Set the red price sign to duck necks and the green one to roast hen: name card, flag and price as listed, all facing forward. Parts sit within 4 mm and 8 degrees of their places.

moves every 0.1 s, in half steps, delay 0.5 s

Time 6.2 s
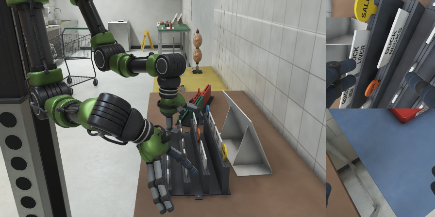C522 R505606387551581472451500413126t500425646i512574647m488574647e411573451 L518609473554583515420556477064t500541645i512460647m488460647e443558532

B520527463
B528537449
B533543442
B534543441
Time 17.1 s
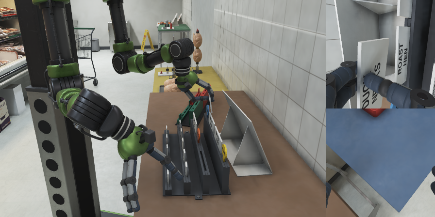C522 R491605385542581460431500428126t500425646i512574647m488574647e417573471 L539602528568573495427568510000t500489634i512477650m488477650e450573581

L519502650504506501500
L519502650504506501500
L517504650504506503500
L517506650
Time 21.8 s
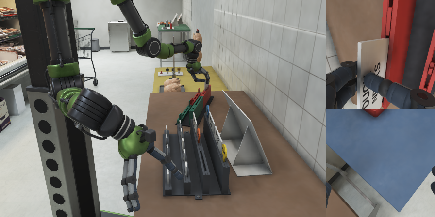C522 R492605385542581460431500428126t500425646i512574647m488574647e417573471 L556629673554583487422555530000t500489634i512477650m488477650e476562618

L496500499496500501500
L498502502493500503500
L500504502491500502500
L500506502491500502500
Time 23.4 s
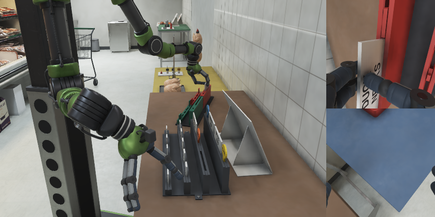C522 R492605385542581460431500428126t500425646i512574647m488574647e417573471 L556632673552583483421555528000t500489634i512477650m488477650e478560620

Lt500500501i500496499m500496499
Li500496499m500496499
Li500496498m500496498
Li500496498m500496498
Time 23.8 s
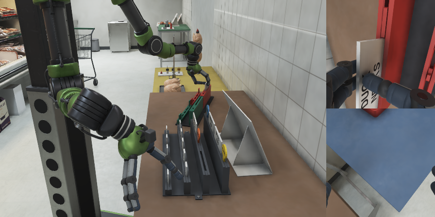C522 R492605385542581460431500428126t500425646i512574647m488574647e417573471 L556632673552583483421555527002t500488632i512469651m488469651e478560620

Li500496498m500496498
Li500496498m500496498
hold
hold
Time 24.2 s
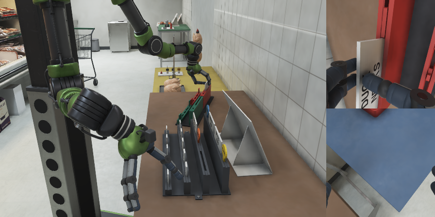C522 R492605385542581460431500428126t500425646i512574647m488574647e417573471 L556632673552583483421555527007t500488633i512464649m488464649e478560620

hold
L494478501
L490458500
L487436492
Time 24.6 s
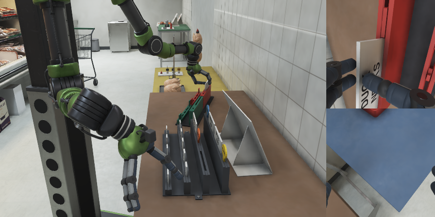C522 R492605385542581460431500428126t500425646i512574647m488574647e417573471 L556632673552583483421555527011t500488633i512460647m488459647e478560620

L488424477498500498500
L487424441499500496500
L485434406497500495500
L483450375497498495500
L482462358497498495500
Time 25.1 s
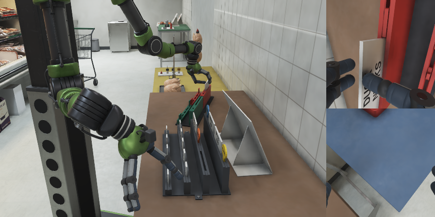C522 R492605385542581460431500428126t500425646i512574647m488574647e417573471 L556629673552583483421555527012t500488633i512459647m488459647e477561619

L481472352497496495500
L479480352
L479486352496496497500
L479490352494496497500
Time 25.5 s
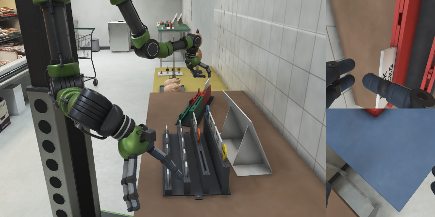C522 R492605385542581460431499428126t500425646i512574647m488574647e417573471 L554618664554582483422557527012t500488633i512459647m488459647e471566611

L481492352494496497500
L479494352494496499500
L479496352494494499500
L479496352494494499500
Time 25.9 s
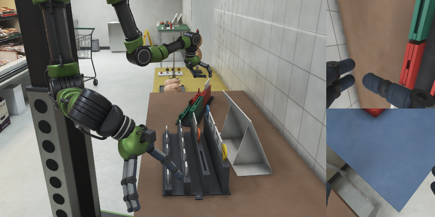C522 R492605385542581460431500428126t500425646i512574647m488574647e417573471 L552613641556581483423558525012t500488633i512459647m488459647e461571599

L479498352492492499500
L481498354492492499500
L481496354492492500500
L481496352492492500500
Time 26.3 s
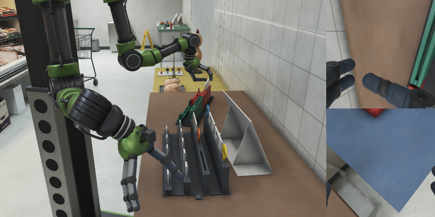C522 R492605385542581460431500428126t500425646i512574647m488574647e417573471 L549612617557580483423560521012t500488633i512459647m488459647e451574590

L481494352492492500500
L483492352490492500500
L485490353490490500500
L487488353489490502500
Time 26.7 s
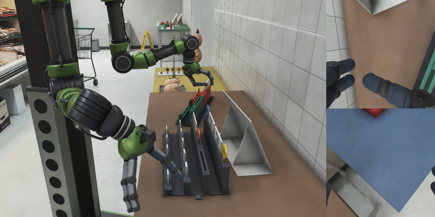C522 R491605385542581460431500428126t500425646i512574647m488574647e417573471 L547612594558580484422561516012t500488633i512459647m488459647e443574587

L487486353491490502500
L489484351491492502500
L489484351491492502500
L491484352491492502500
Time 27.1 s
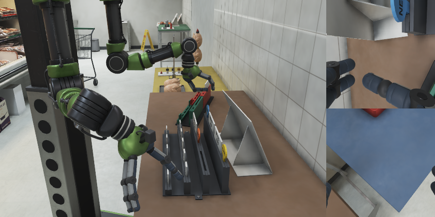C522 R492605385542581460431500428126t500425646i512574647m488574647e417573471 L544611570559579484421561510012t500488633i512459647m488459647e441574587

L491484352491492502500
L491484352493492503500
L491484352493494503500
L491486352493494503500
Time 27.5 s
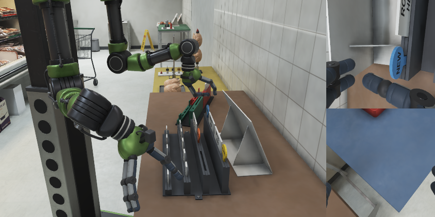C522 R492605385542581460431500428126t500425646i512574647m488574647e417573471 L543609547559579484420560503012t500488633i512459647m488459647e446574585

L493488352493496503500
L493490352493496503500
L493492354495496503500
L493496354495496503500
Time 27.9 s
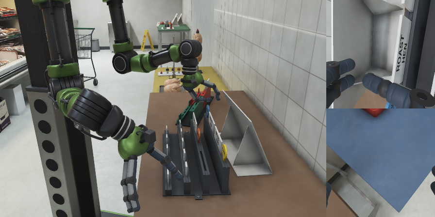C522 R492605385542581460431500428126t500425646i512574647m488574647e417573471 L542607523559579484419559496012t500488633i512459647m488459647e455573578

L493500354495496503500
L493506354495496503500
L492516356
L491526364495498503500
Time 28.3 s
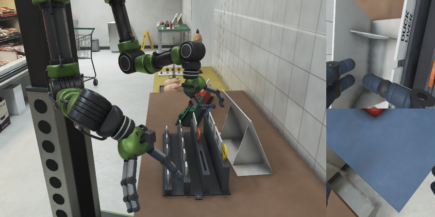C522 R491606385542581460431500428126t500425646i512574647m488574647e417573471 L541605499558580484419558492012t500488633i512459647m488459647e463569566

L492538391
L494544422
L496536457498500502500
L498522479
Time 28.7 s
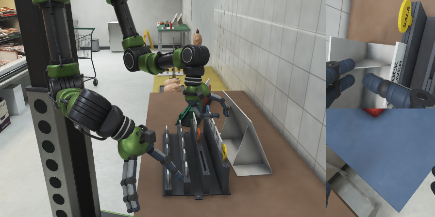C522 R491606385542581460431500428126t500425646i512574647m488574647e417573471 L541606475557580484418556489012t500488633i512459647m488459647e470562551

hold
hold
hold
hold
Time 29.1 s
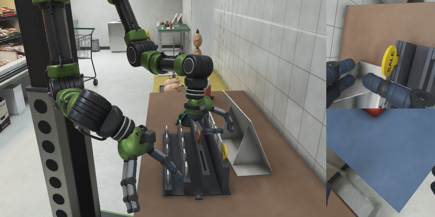C522 R491606385542582460431500428126t500425646i512574647m488574647e417573471 L540612458557581484418555488012t500488633i512459647m488459647e474555540

hold
hold
L499498506
L499498508
